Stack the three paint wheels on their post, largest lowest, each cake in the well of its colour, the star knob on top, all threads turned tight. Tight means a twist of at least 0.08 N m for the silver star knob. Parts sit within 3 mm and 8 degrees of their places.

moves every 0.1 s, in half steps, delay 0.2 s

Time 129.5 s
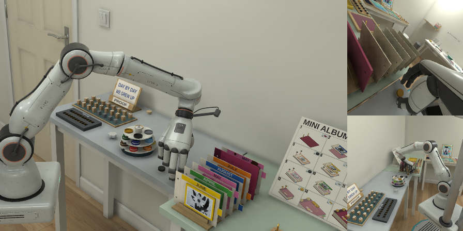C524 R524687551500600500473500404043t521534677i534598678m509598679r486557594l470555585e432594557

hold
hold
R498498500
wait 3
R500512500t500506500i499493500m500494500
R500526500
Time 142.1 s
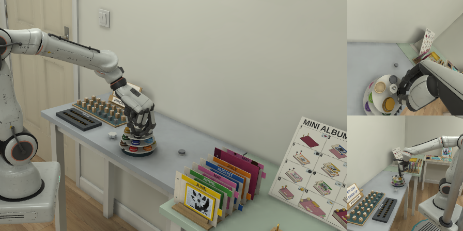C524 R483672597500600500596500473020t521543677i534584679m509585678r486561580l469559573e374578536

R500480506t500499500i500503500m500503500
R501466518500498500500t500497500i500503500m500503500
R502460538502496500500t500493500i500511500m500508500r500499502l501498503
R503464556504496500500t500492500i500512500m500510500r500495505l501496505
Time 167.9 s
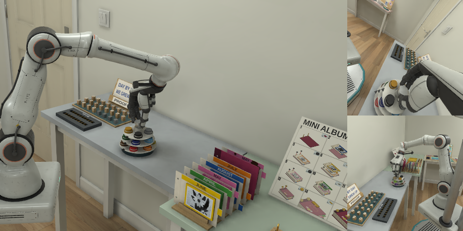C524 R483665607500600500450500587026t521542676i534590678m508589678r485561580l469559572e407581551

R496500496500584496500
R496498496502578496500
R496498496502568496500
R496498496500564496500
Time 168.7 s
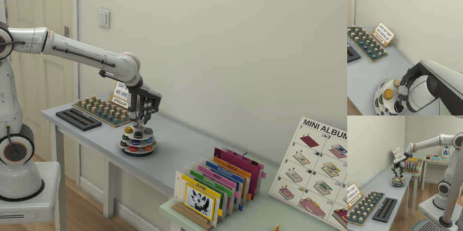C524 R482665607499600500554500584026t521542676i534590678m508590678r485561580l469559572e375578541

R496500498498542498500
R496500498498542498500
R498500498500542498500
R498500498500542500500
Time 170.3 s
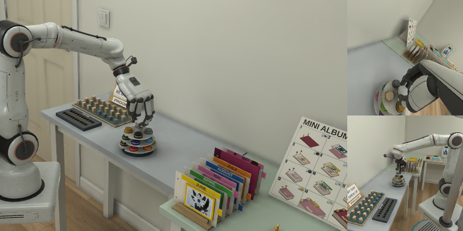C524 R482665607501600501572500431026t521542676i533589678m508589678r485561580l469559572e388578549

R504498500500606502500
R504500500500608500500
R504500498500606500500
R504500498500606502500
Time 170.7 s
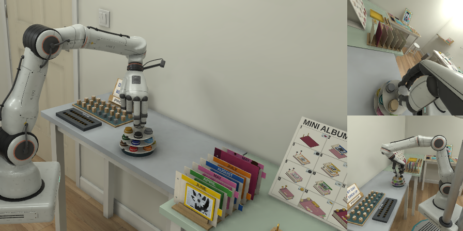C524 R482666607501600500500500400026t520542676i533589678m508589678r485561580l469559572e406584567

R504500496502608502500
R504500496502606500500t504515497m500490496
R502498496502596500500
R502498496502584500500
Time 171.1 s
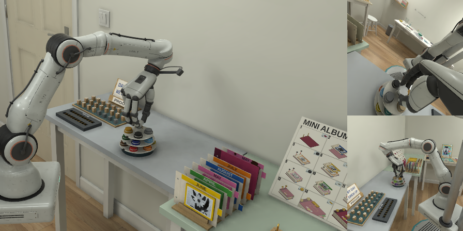C524 R483666607501600499427500431026t519542676i533589678m508590678r485561580l469559572e421591572

R502498496504566500500
R502498494504550500500
R502498494502528500500
hold
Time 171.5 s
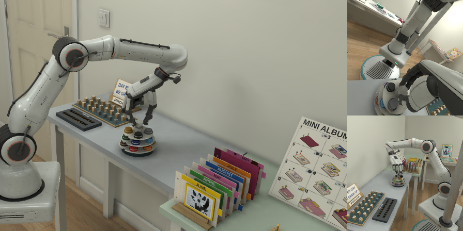C524 R483666607500600499401500488026t521542677i533590678m508589678r485561580l469559572e425592567

R502498496502502498500
hold
hold
R502498496500496500500t503512497i499492498m500491497
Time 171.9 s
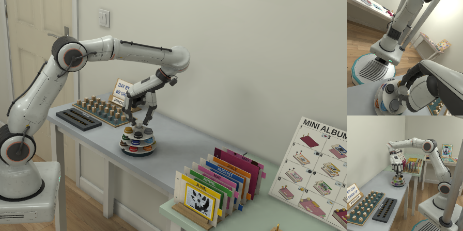C524 R483665607500600499400500501026t521542677i534590678m508590678r485561580l469559572e425591565

R502498496500494500500t501505499i499497499m500496499
R502498496500492500500t500499500i500501500m500501500
R502498496500486500500i500501500
R502498496500470500500t500498500i500501500m500501500
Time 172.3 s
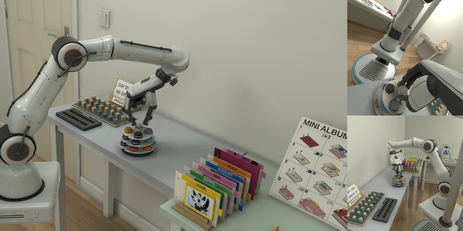C524 R483665607500600500400500499027t521542677i534591678m508590679r485561580l469559572e425591565

R500498498500454500500t500498500i500502500m500501500
R498500500500436500500t500495500i500504500m500504499r500500501l500500501
R498500500500424500500t500493500i500507500m500508499r500500504l500499502
R498498500498414500500i500505500m501508499r500498505l501497507
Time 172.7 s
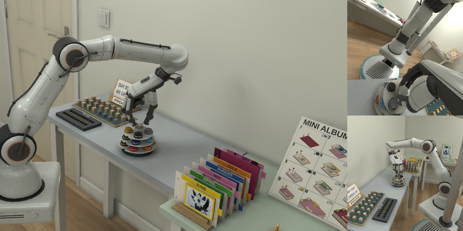C524 R483665607500600500403500477032t521540677i534593678m508593679r485561580l469559572e425592568

R498498500498404500500t501497500m501503500r500497509l501498504
R496498502498396500500l501498507
R496496500498396500500r500501505l501499506
R496496500500396498500m500499500r500500503l501499505
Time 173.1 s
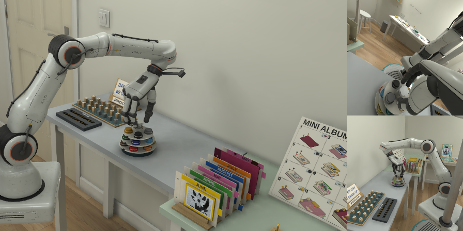C524 R483666607500600500435500424046t521534677i534599678m509601678r486559586l469556578e420591572

R496496500500398498500r500500503
R494496500500398500500r500499502
R494496500500398500500
R494496498500398498500r500499501
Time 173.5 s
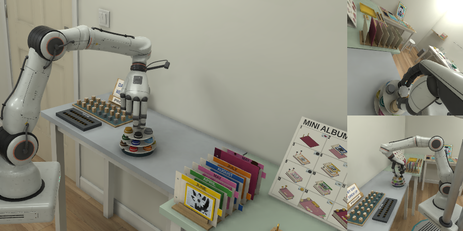C524 R483666607500600500509500400045t521533677i534599678m509600678r486558592l470555584e405583566

R494496498502396498500
R494498498502398498500
R496498498502398498500
R496496496502408498500
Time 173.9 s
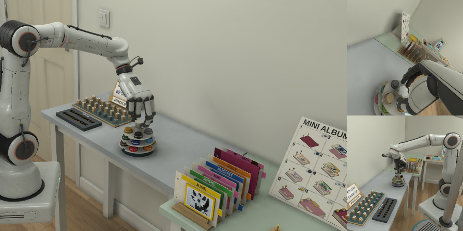C524 R482666607499600499576500435045t521533677i534599678m509600678r486557594l470555584e388578549

R496496496502426498500
R498496496504438500500
R500498498504442500500
R500496498502448498500
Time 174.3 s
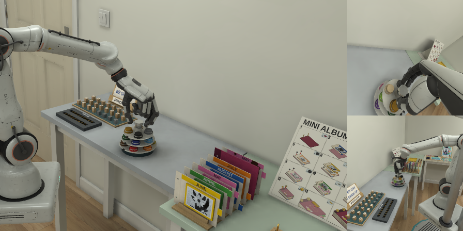C524 R482666607499600498600500497045t521533677i534599678m509600678r486557594l470555584e374579536

R500496498502456498500
R500498496502458500500
R500500496502458500500
R500498498502458500500
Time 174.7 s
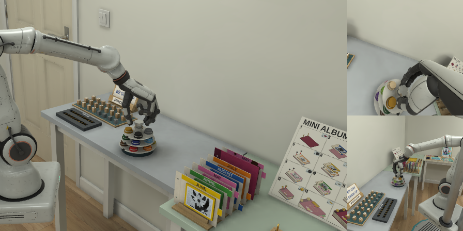C524 R482665607500600499593501536045t521533677i534599678m509600678r486557594l470555584e369579534

R500498498502456500500
R500498498502456500500
R502498498502456502500
R502498498502456502500
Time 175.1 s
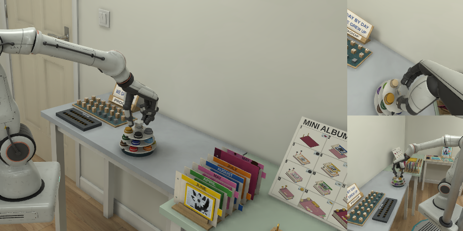C524 R482666606500600498576501564045t521533677i534599678m509600678r486557594l470555584e369579537

R500498498502452502500
R500498498502446502500
R502498498502442502500
R502500498502438502500
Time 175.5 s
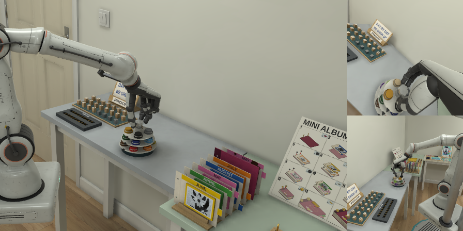C524 R482665606501600499550501587045t521533677i534599678m509600678r486557594l470555584e375578541

R500500500500428502500
R502500500500420502500
R502500498500418504500
R502500498498418504500
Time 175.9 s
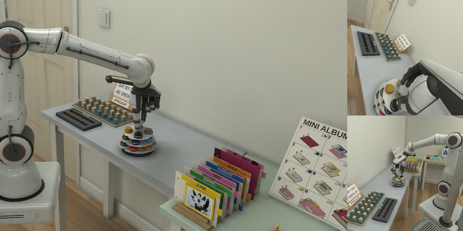C524 R482665606502600500503500600045t521533677i534599678m509600678r486557594l470555584e389578545

R502500500498430504500
R500500500498448504500
R498500500498470504500
hold
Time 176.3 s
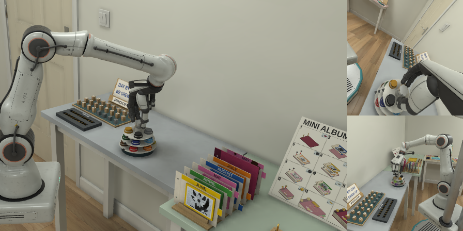C524 R483665606502600500447501585045t521533677i534599678m509600678r486557594l470555584e407581551

R500498498
hold
Rt500501500i500498500m500498500
R498498498500502500500t500505500i500494500m500494500
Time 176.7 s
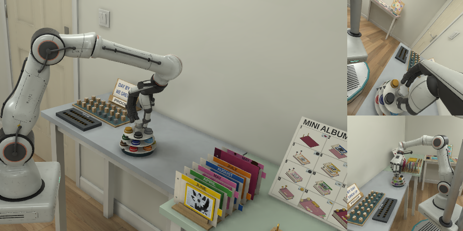C524 R483665606500600500436500577045t521533677i534599678m509600678r486557594l470555584e411583553

R498498498502504500500t500505500
R498500498502506500500t500505500i500494500m500494500
R498500498500506498500t500504500i500494500m500494500
R498498498500514498500t500504500i500498500m500499500
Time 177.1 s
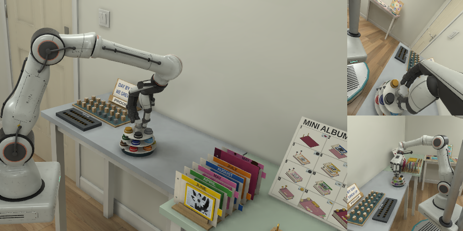C524 R483665606500600500437500578036t522537677i534594678m509595678r486557594l470555584e411583553

R498498498500528500500t500505500i500500499m500500499
R498500496500548500500t500503499i499496499m500496498
R498498498500568498500t501508498i499492499m499492498r500501496l500501498
R496498498502580498500t501514496i498489498m499489497r500500496l501501496
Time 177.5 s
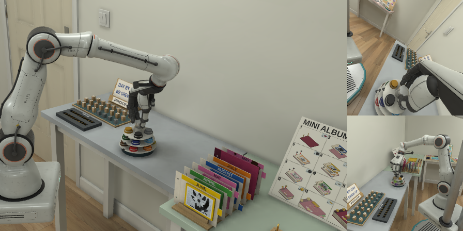C524 R482665606500600500447500585030t522541677i534592678m509593678r486557594l470555584e408582551

R496498496502584498500t501515496r500500496
R498498496500580496500m500492497r500500496l501501496
R498498496500572496500i499491497r500500496
R498498496502560496500r500501496l501501497
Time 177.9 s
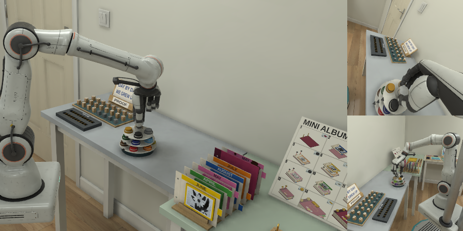C524 R482666607498600500501500600027t522542676i534590679m508591678r486557590l470556581e391578546

R498498498500558496500r500501496l500501497
R496498498498554496500
R496498498500548496500r500501496l500501497
R498498498500544498500
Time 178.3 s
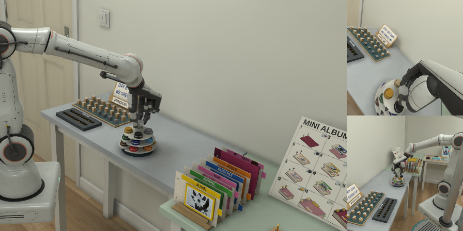C524 R482666607499600500549501587027t522542676i534590678m509591678r486558585l470558576e377578541

R498498498500542498500r499501497l500501498
R498498498498542498500
R498498498498542498500r499502498l500501499
R498498498500542498500
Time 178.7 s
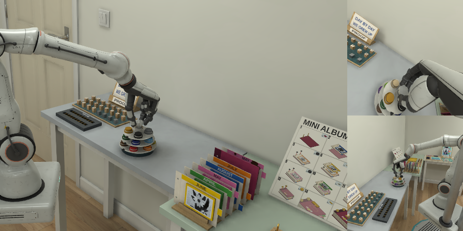C524 R482666607499600500576500565027t522542676i534590678m509591678r486559581l469559573e370579537

R498498498500542498500
R498498500498542500500
R498498500498544500500
R498498500498548500500
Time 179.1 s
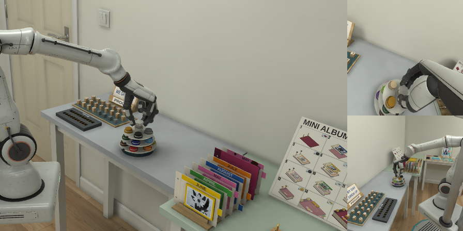C524 R482666607500600501593500537027t522542676i534590678m509591678r485560579l469560572e368579534

R498498500498558500500
R498498500498566500500
R500498500498572500500
R500498500498586500500
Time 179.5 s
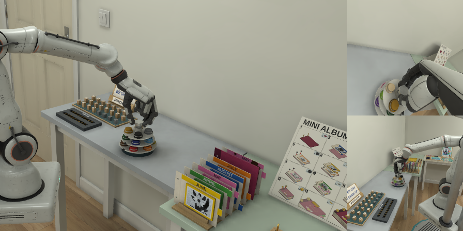C524 R482666607500600501600500499027t522542676i534590678m509591678r485560579l469560572e373579535

R500498500498596500500
R502498500496604500500
R502498500498608502500
R502498500498610502500
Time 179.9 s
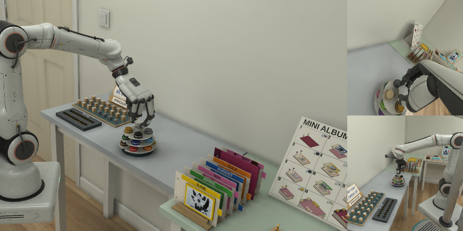C524 R482666607501600501580500440027t522542676i534590678m509591678r485560579l469560572e385578546

R502496500498606502500
R502498500498608502500
R502498498500608502500
R502498498500610502500
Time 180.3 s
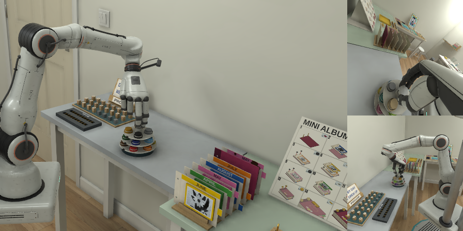C524 R482666607501600500511500401027t522542676i534589678m509590678r485560579l469560572e403583565

R502498498502606502500
R502498498502600502500
R500498496502598502500
R500498496502590500500
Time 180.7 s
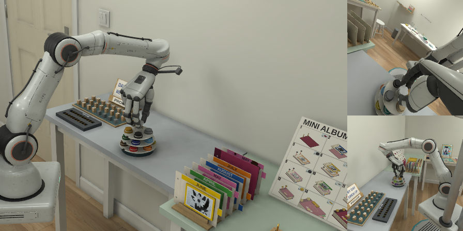C524 R483666607501600499435500424027t521542676i534590678m509591678r485560579l469560572e419591572

R500498496502582500500
R500496496502568500500
R500496496504552500500
R500498498504532498500
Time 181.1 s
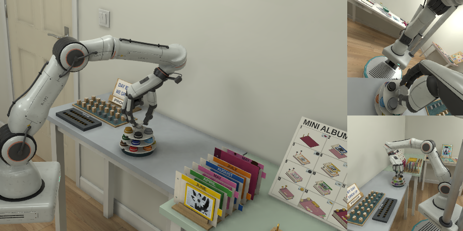C524 R483666607500600499402500483027t521542676i534589678m509591678r485560579l469560572e425592568

R500496498502514498500
R500496498
hold
Rm500493497
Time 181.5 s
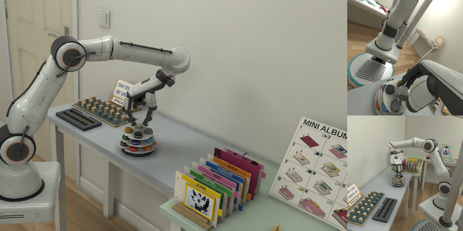C524 R483666607500600499400500509027t521542676i534590678m509591678r485560579l469560572e424591564

R500496498502498500500t500507498i499496499m500496499
R500496498502496500500t500499500i500501500m500499500
R500496498500492500500m500501500
R500496498500488500500t500498500i500501500m500502500
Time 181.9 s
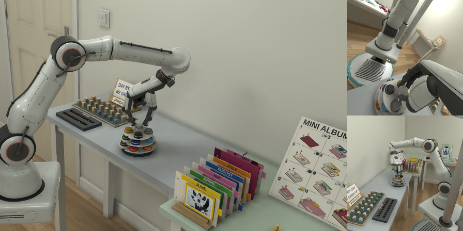C524 R483666607500600500400500509028t521542676i534590678m509591678r485560579l469560572e424591564

R500498498500476500500t500498500i500502500
R500498498500462500500t500497500i500503500m500503500
R498498500500446500500t500494500i500508499m500507499r500497504l500500503
R498500500498430500500i499506500m500508499r500497509l501497507
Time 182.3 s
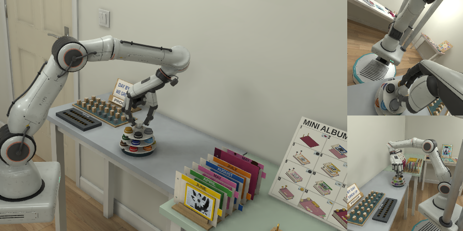C524 R483666607500600500400500494033t521539676i534593678m509594679r485560579l469560572e425591565

R498500500498420500500m500504499r500497509l502495506
R496500502498412500500m501500500r500500503l501498506
R496498500498402500500t500499500m500498500r500500503l500501504
R496498500498400500500r500500503l500501504
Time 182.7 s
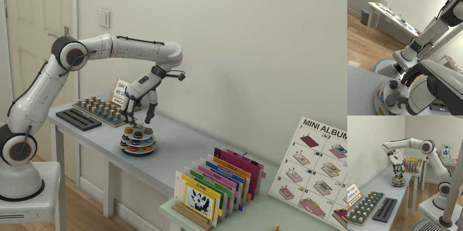C524 R483666607500600501418501443045t521534676i533600678m509601678r486557588l470556579e424592570

R496498500498396500500
R496498500498396498500r500500503l501499501
R496496498500398498500l501499501
R496496498500398498500
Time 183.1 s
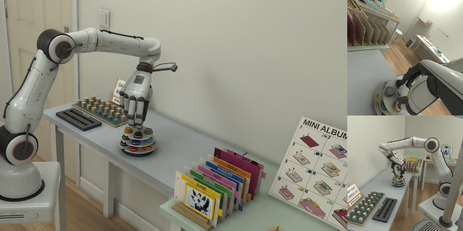C524 R483666607499600500481500402045t521533676i533600678m509599678r486557591l469557584e412587571

R494496498500400498500
R494498500500400498500
R496498498502396500500r500500501
R496498496502396500500
